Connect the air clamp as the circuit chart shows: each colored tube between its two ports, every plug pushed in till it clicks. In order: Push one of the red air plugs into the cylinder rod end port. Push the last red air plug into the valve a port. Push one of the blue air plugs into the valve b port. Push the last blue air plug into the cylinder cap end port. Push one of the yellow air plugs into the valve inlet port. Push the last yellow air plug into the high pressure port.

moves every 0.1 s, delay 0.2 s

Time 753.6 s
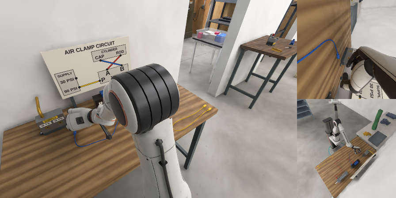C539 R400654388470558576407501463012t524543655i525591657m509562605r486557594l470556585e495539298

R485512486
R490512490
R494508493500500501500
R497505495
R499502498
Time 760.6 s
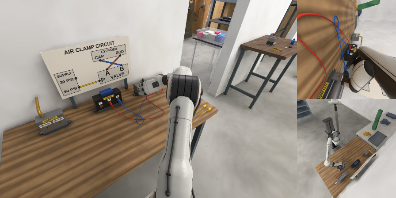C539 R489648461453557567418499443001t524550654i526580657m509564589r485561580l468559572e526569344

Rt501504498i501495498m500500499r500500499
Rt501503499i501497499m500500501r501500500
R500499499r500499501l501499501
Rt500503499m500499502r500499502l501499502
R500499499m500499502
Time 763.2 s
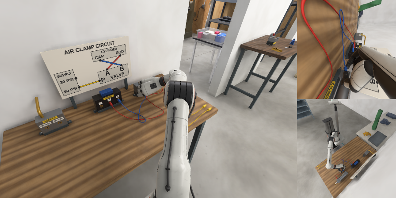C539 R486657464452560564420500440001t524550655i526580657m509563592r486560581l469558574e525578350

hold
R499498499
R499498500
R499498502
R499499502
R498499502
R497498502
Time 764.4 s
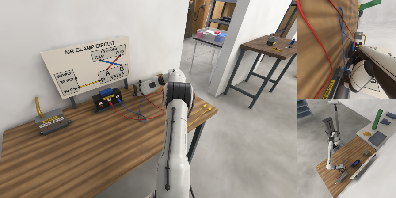C539 R485657467452560564420500440001t524550654i526580657m509563592r486560581l469558574e525580352

Rt501505498i501495497m500500499r500501499
Ri501494497m500501498l501501499
Rt501511496i502490495m500501500l501500500
R499499500t502518492i503484491m500500501r500499501
R498499501t503522489i504480488m500499500r499500500
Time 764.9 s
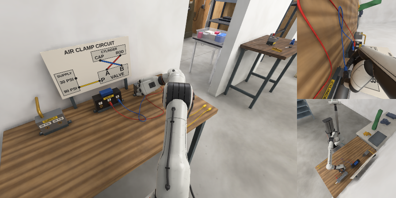C539 R485657467453560564420500440001t525550654i526580656m509564590r486561581l469559573e525580352

R497499501m500500499r499500499l500500499
R496499502i503479487m500501498r500501498l500501499
R496499503i504479488l500501499
R496499504
R495499504
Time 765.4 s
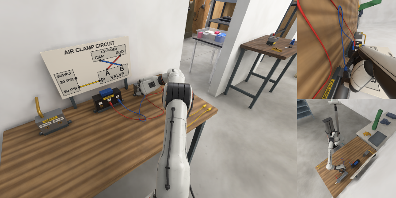C539 R484657468453560564420500440000t525550654i526580656m509564590r486561580l469559573e524582353

R494499505
R494499506
R493500506
R493500507
R494500506
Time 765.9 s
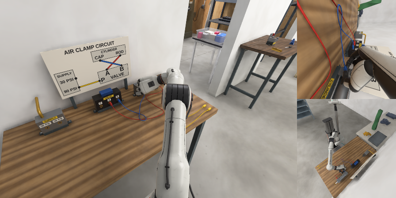C539 R483656470453560564420500440000t526551654i528580657m509564590r486561580l469559573e524583354

hold
hold
R495500504
R497500502
R498500500
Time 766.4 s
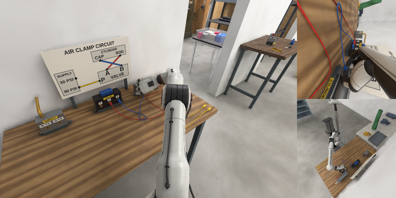C539 R483656470453560564419500441000t526551654i528580657m509564590r486561580l469559573e524583354

R499500499
R500500497
R501500496
R501499496
hold
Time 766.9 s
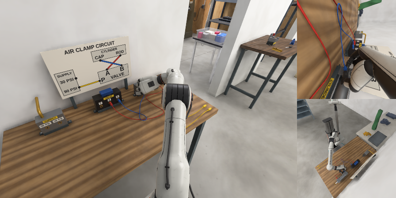C539 R483657469453560564419500441000t525550655i527579657m509564590r486561580l469559573e524582353

hold
R500499497t501512495i501489494
R500499498t500500499i500499500
Rt500499500i500501500
R501499497t500498500i500502500
Rt500498500i500502499
R501498497t501497500i500502500
R503493494t501492499i499510499m500498506r500499502l501498503
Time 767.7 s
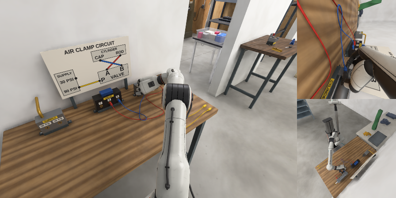C539 R483657469453560564420500440004t525548655i527582657m509564590r486561580l469559573e524582353

R507487490t500494500i498508500m500499508r500495505l500498504
R516481484500504500500t499498500i498506499m500500508r500497509l501497508
R526481479500509500500i499501500m500500508r500499505l501499505
R537487477501514500500m500499507r500500503
R544495479500516500500m500499506r500500503l501500502
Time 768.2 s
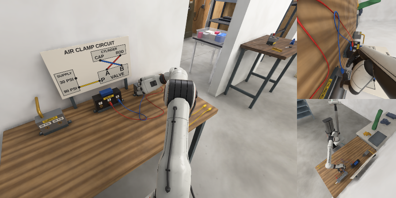C539 R493650462459560569414500448013t524543655i525591657m509563601r486558588l469556580e526571345

R547499481500518500500m500500502r500501504
R547499481500520500500m500500501r500500503l500500502
R546500481500521500500r500500503l500500502
R546499481501521500500l500500502
R546500482501521499500
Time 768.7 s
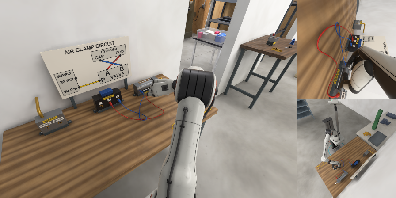C539 R520650453485559580402499483012t524543655i525591657m509562605r486557593l469556583e531555329

R547499482500522499500l501499501
R546499482500523499500
R545499482500523499500
R545500483500523499500
R546500483500523499500
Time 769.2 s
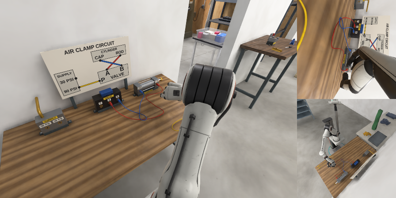C539 R547650443519558579403499524012t524543655i525591657m509562605r486557594l470555584e532546315

R545499484500522498500
R546499484501521498500
R545499484501521499500
R544501485500520499500
R541503486500517499500
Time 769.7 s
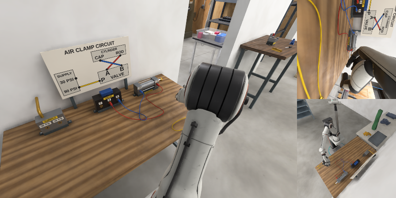C539 R574650433549557566420499560012t524543655i525591657m509562605r486557594l470555584e531543307

R537506487500515498500
R530509490500513498500
R524511493501510499500
R519512495501507499500
R514511496500504499500
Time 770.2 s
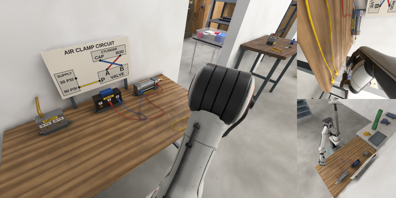C539 R591655427562557554435500576012t524543655i525591657m509562605r486557594l470555584e533543307

R508508498500502499500
R504505498
R502502499
hold
hold
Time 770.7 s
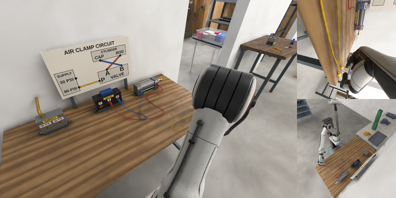C539 R596659425565556551438500578012t524543655i525591657m509562605r486557594l470555584e536545309

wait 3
R499499500
hold
R499499500
hold
hold
R502503500
R505508501500501500500
R507514501
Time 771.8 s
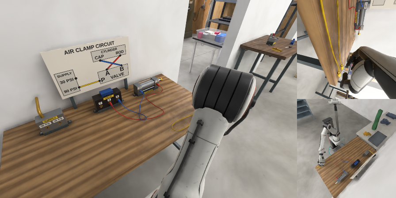C539 R596659426565556551438500578012t524543655i525591657m509562605r486557594l470555584e536545310

R507517502
R509513506
R512507509
R512502509
R510500508501500500500
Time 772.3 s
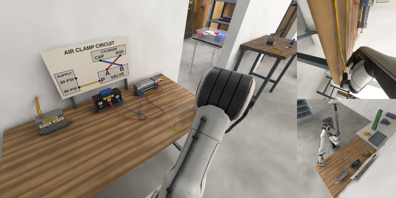C539 R601667429565556551439500579012t524543655i525591657m509562605r486557594l470555584e541550316

R507500505i499499500
R505501503
hold
Ri500500499
hold
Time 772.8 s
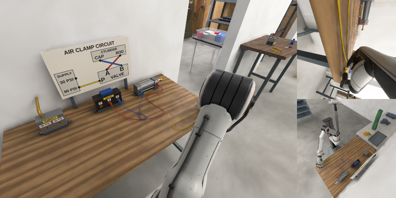C539 R605668432565556551439499579012t524543655i524590657m509562605r486557594l470555584e544552318

hold
hold
R500500500t500503500i500498500
Rt500505500i500496501
hold
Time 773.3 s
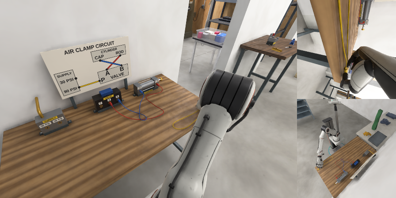C539 R605668432565556551439500579011t524543655i525590656m509562605r486557594l470555584e544552318

R499500499i501495500
Rt501502500i501494500
Rt501502500i501494500
Rt501503500i501494500
Rt500504500i500494499
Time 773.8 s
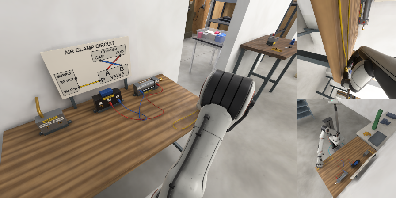C539 R605668432565556551439499579004t524548655i525584657m509562605r486557594l470555584e544552318

Rt500499500i500498499
Rt501503498i501496497m500500499r500500499l500500499
Rt501506497i501493496m500500496r500500496l500501497
Rt501508497i501491496m500500495l501501496
Rm500500495r500500496l501501496
